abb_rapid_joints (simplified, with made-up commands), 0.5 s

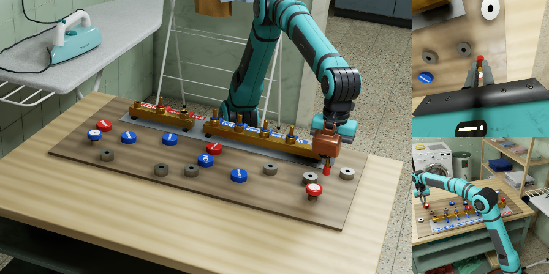R joints -43 22 75 0 83 34, 653 560 108, 0 0 -100, -16 99 0, 10. Base. Camera 2171 1006 1004, -77 -42 -48, -50 86 6
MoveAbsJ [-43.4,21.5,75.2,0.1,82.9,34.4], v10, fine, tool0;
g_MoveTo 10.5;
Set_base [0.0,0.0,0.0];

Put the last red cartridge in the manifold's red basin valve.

MoveAbsJ [-36.2,11.0,87.5,-0.1,81.4,27.2], v300, fine, tool0;
g_MoveTo 0.5;
Set_base [-0.1,-0.2,0.0];
